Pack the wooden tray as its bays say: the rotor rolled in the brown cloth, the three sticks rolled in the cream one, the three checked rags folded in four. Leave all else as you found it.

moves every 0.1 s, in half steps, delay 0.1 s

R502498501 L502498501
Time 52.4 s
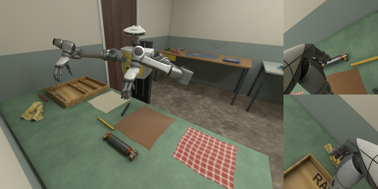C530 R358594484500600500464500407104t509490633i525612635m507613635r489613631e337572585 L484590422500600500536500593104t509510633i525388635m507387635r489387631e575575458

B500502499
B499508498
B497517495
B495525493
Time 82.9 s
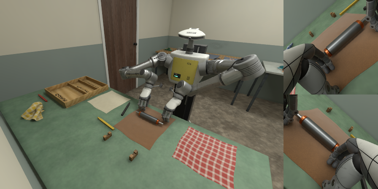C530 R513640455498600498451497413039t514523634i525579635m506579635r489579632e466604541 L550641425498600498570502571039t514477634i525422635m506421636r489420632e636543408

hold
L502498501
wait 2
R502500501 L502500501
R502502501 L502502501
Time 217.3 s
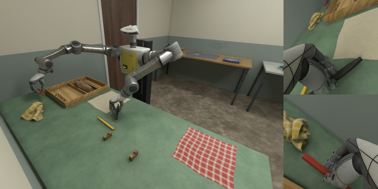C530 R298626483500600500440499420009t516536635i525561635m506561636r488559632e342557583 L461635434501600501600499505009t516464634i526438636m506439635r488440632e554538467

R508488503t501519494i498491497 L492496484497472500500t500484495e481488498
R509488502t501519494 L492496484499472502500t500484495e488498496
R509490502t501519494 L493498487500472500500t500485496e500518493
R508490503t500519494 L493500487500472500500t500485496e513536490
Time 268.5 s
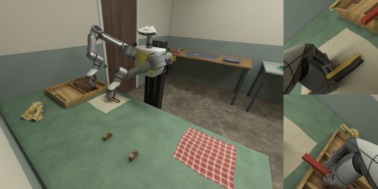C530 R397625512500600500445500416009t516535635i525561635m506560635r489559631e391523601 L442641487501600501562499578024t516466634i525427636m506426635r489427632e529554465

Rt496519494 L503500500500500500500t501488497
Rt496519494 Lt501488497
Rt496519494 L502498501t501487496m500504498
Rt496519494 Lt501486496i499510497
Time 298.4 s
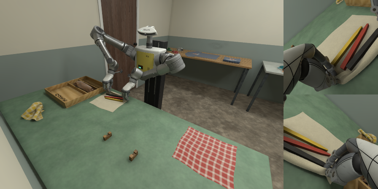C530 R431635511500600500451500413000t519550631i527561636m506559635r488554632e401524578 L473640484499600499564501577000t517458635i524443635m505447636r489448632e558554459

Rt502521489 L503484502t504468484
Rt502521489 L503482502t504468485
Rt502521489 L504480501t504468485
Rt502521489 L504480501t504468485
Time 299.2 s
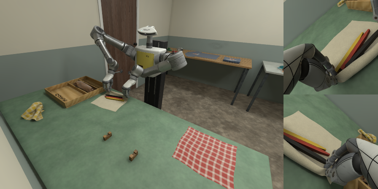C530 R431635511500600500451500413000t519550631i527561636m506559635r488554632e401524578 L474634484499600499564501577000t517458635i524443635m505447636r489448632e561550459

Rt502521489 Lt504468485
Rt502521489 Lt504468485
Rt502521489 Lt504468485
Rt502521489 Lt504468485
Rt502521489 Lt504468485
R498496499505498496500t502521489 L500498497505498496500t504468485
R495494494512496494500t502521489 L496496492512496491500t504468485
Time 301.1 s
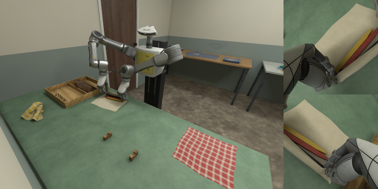C530 R426634503515592537465540415000t519550631i527561636m506559635r488554632e397533576 L470633477523591533552459575000t517458635i524443635m505447636r489448632e554541463

R494504485518496493500t502521490 L494502485514498488500t504468485
R493504487518496493500t502521490 L494504485513500490500t504468485
R494504485516498495500t502521489m500490495 L494506485513500490500t504468485e472510501
R494506485516498495500t502521489 L493508487515500491500t504468485e469512501
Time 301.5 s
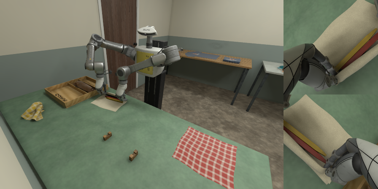C530 R425634500518585549470553420000t519551631i527561636m506560635r488554632e397539571 L469634474529585544547447570000t517457635i524443635m505447636r489448632e550542463

R496504489511498496500t502521489 L495504494510500493500t504468485
Rt502521489 L498502499t504468485
Rt502521489 L502498501t504468485
Rt502521489 Lt504468485
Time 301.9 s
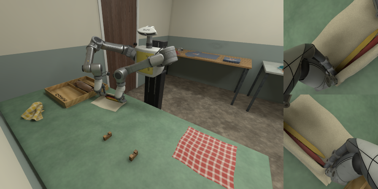C530 R424635498520581555472559424000t519551631i527561636m506560635r488554632e399544566 L468635473533581549545441567000t517457635i524443635m505447636r489448632e546543463

Rt502521489 Lt504468485
Rt502521489 Lt504468485
R499500502t502521489 Lt504468485
R500500500t502521489 L502500501t504468485
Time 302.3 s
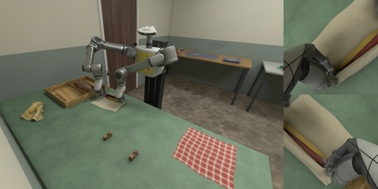C530 R424635498520581555472558424000t519551631i527561636m506560635r488554632e399544567 L468635473533581549545441567000t517457635i524443635m505447636r489448632e547543463

Rt502521489 Lt504468485
Rt502521489 Lt504468485
Rt502521489 Lt504468485
Rt502521489 Lt504468485
Rt502521489 Lt504468485
R500498503t502521489 Lt504468485
Rt502521489 Lt504468485
Rt502521489 Lt504468485
Rt502521489 Lt504468485
Rt502521489 Lt504468485
Rt502521489 Lt504468485
Rt502521489 Lt504468485
Rt502521489 Lt504468485
Rt502521489 Lt504468485
Rt502521489 Lt504468485
Rt502521489 Lt504468485
Rt502521489 Lt504468485
Rt502521489 Lt504468485
Rt502521489 Lt504468485
Rt502521489 Lt504468485
Rt502521489 Lt504468485
Rt502521489 Lt504468485
R500498500503500500500t502521489 L500498500501500498500t504468485
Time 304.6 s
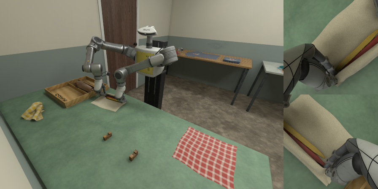C530 R424635498520581555472558424000t519551631i527561636m506560635r488554632e399544566 L468635473533581549545441567000t517457635i524443635m505447636r489448632e547543463

R498500496t502521489 L498500496t504468485
R496500492504500498500t502521489 L496500492504500498500t504468485
R493500490504500498500t502521489 L495500491504500498500t504468485
R495500491504500498500t502521489 L495500491504500498500t504468485
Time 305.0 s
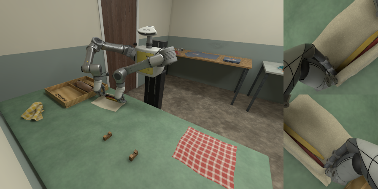C530 R423635496521579557473561425000t519551631i527561636m506560635r488554632e400545565 L468636472534579551544439566000t517457635i524443635m505447636r489448632e546544463

R497500490504500498500t502521489 L496500492504500498500t504468485
R496500489503500500500t502521489 L496498492504500498500t504468485
R495500491504500501500t502521489 L495498491502500497500t504468485
R496500492t502521489 L496500492502500497500t504468485
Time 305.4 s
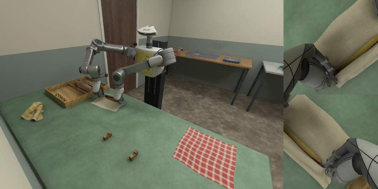C530 R422636494522578559473563427000t519551631i527561636m506560635r488554632e401548562 L466636469535577553543436564000t517457635i524443635m505447636r489448632e544546463

R497500498501500498500t502521489 Lt504468485
Rt502521489 Lt504468485
R500498503500500500500t502521489 Lt504468485
Rt502521489 Lt504468485
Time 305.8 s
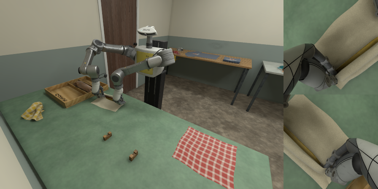C530 R421636493522577560474564428000t519551631i527561636m506560635r488554632e402550561 L466636468536576554543435563000t517457635i524443635m505447636r489448632e543547463

Rt502521489 Lt504468485
Rt502521489 Lt504468485
Rt502521489 Lt504468485
Rt501516493i495485494m500492497r500501500 Lt503474489i498512495m501508496r500499500
Rt499503499i497492497m500497498r500504500 Lt501488495i499504498m501500498r500494500
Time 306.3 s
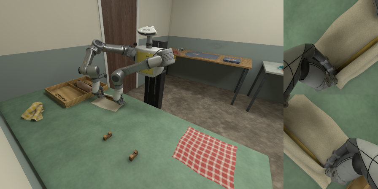C530 R421636493522577560473564428000t519551631i527561636m506560635r488554632e402550561 L466636468536576554543435563000t517457635i524443635m505447636r489448632e543547463

Rt498492502i498498499m500500499r500507500 Lt500500499i500498500m500493499r500492500
Rt498490503i499499500m500501500 L500498500t500503500i500497501m499492500r500492500
Rt498490502i499499499m500501500 Lm500494500
Ri500501500m500502501r500502500 L500498503t499503500i501498500
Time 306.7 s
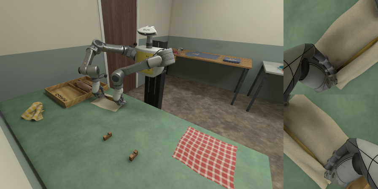C530 R421636493522577560473564428002t517542634i525561636m506560635r488561632e402550561 L466636468536576554543435563003t517459634i524439636m506440635r489440632e543547463

R502496501i500502500m500503500r500503500 Lt499503500i500498500m500498500r500497500
Rm500502500r500502500 L500496503t500501500i500499500m500499500r500499500
Rt500498500i500504500m500503500r500503500 Lt499503500i500497500m500497500r500496500
R500498503i500503500
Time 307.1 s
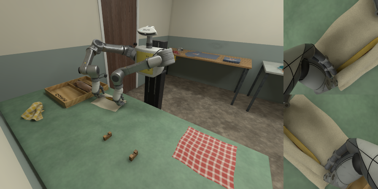C530 R421636492522577560473564428008t516538634i525562635m506563635r488564632e402549561 L466636468536576554543435563008t517461634i525438636m506437635r489437632e543547463

L502498501
Rt500499500 Lt500501500i500499500
Rt500497500i500502500m500503500r500503500 Lt500503500i500497500m500498500r500498500
hold
Lm500498500
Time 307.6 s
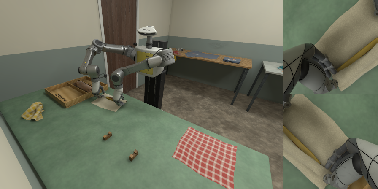C530 R421636493522577560473564428014t516536634i525566635m506565636r488566631e402549561 L466636468536576554543435563014t516464634i525434635m506434635r489434632e543547463

Ri500501500 Lr500499500
R499496502t500498500i500503500m500502500r500502500 Lt500502500i500498500m500497500r500498500
L499496502m500498500r500498500
hold
L502498501
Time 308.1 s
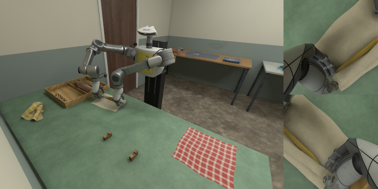C530 R421635492522577560473564428020t516532634i525569635m506569636r488570632e402549561 L466636468536576554543435563021t516468634i525431635m506431635r488431632e543547463

hold
hold
L500498503
hold
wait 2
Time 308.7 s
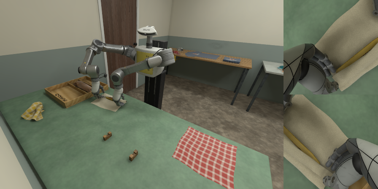C530 R421635492522577560473564428021t515532634i525570635m506569636r488570632e402549561 L466636468536576554543435563021t515468634i525431635m506431635r488430632e543547463

R503498502
L500496503
hold
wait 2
R498496496t500499500m500501500r500501500 L498496496t500501500i500499500m500499500r500499500
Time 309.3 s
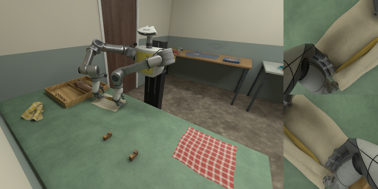C530 R421635492522577560473564428021t515532634i525570635m506569636r488570632e402549561 L466635468536576554543435563021t515468634i525431635m506431635r488430632e543546463

R495494491i500501500 L496494489t500502500i500498500m500498500r500498500
R494492488t500498500m500502500r500502500 L495492486
R493490487i500501500 L494492485t500502500m500498500r500498500
R491488485496500502500t500498500i500502500m500502500r500502500 L494488485495500504500i500499500
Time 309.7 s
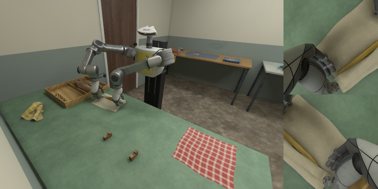C530 R420635490522577560473564428023t515531634i525570635m506571636r488571632e403550560 L465635466536576554543435563025t515470634i525429635m506429635r488429632e542547463

R490486487489500504500e504492498 L494486485491498505500t500502500i500498500m500498500r500498500
R490482487482500507500t500498500i500502500m500502500r500502500 L494482485484498511500i500498500
R490478487477500510500 L495480484479498514500r500498500
R489476484474500510500t500497500i500503500m500502500r500502500 L497476485476498514500t500502500i500498500m500498500r500498500e518476503
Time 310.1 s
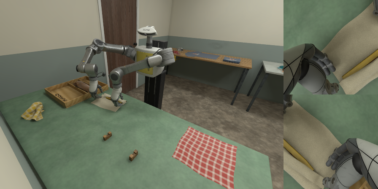C530 R418632487520581555472559424028t515529634i525573635m506573636r488573632e403548560 L463632462533581549545441567029t515472634i525427635m506427635r488427632e543545463

R488476483473500509500t500499500i500501500m500501500r500501500 L495476484478496516500e515478504
R486474482473500509500t500497500i500503500m500503500r500503500 L493474482478496516500t500503500i500497500m500497500r500498500
R486474482475500509500 L494474485479498514500
R491482488484500505500 L497482490485498509500
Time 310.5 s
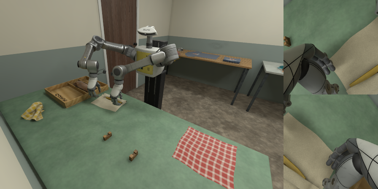C530 R415628482514591539468541414032t515527634i525575635m506575636r488576632e401542565 L461628457522591535549459577033t515474634i525425635m506425635r488424632e548540464

R498492496494500501500
R502500501
hold
hold
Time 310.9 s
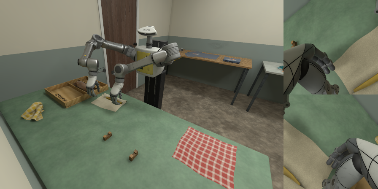C530 R414626480512594532468534412036t514525634i525577635m506577636r488577632e400540567 L461626456518594529549465580036t514475634i525423635m507423635r488423632e550539464

hold
R512498524495502504500 L506498528496500502500
R521498544491502505500 L511498551491498505500
R528498555489502504500 L514498561490496507500
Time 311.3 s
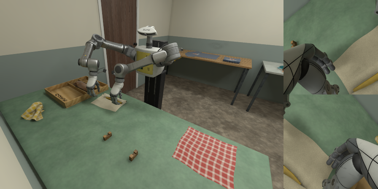C530 R415626481511594531467533412036t514525634i525577635m506577636r488577632e400538568 L461626457518594529549466580036t514475634i525423635m506423635r488423632e550538464

R528500555489502504500e498464529 L515502559490496507500
R528504549489502504500e502464524 L514506557491496505500
R527506546490502503500e504468521 L513508555491496505500
R529506548490502503500 L511508554491498505500
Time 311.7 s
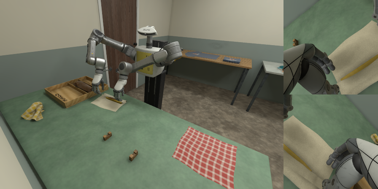C530 R420627492508597522464524410036t514525634i525577635m506577636r488577632e399529576 L464627469512597521549476584036t514475634i525423635m507423635r488423632e553537464

R529508548490502503500 L513510555492498504500e487504500
R531514549493500502500 L514516557495500504500e482506501
R530522546 L513522555
R523524533499498502500 L511524539499502502500
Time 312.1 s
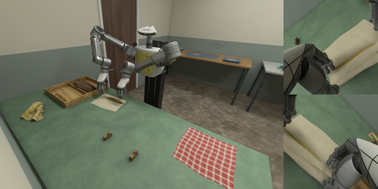C530 R426629501506599515463516408036t514525634i525577635m506577636r488577632e401522579 L466629481508599515548483586036t514475634i525423635m506423635r488423632e550538464

R512522517 L505522519
R504518508 L501520508
R502516504 L502516504
R502512504 L502512501
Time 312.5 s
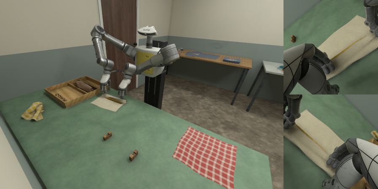C530 R429634506506599515464516408036t514525634i525577635m506577636r488577632e402522578 L467634486508599514549484586036t514475634i525423635m506423635r488423632e548541463

R502506501 L502506501
R500502500 L500502500
R500500497 L498500499
R498500493 L495498494
